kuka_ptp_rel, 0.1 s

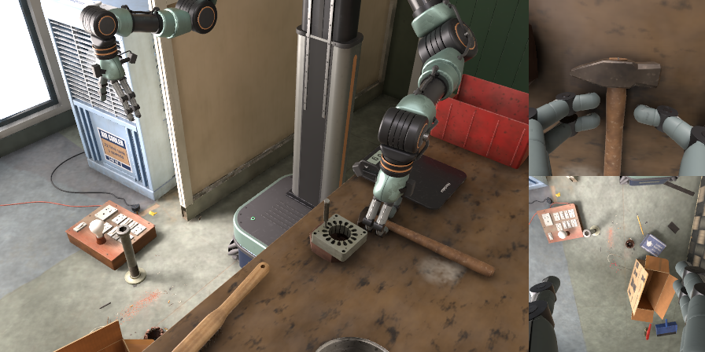R joints 25 0 83 0 -108 -90, 544 -237 895, 0 0 -100, 0 100 0, 126, tips 0 -75 146, 12 74 147, -12 74 147. L joints 6 47 78 47 -87 -4, 431 543 857, 0 0 -100, -100 -8 0, 34, tips 0 26 130, 12 -25 131, -12 -25 131. Torso joints 792. Camera 1131 843 1562, -58 -53 -62, -67 74 -1

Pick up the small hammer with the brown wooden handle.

L: PTP_REL {A1 -0.10, A2 0.01, A3 0.18, A4 0.02, A5 -0.02, A6 0.13}
L: GRIP(34.3)
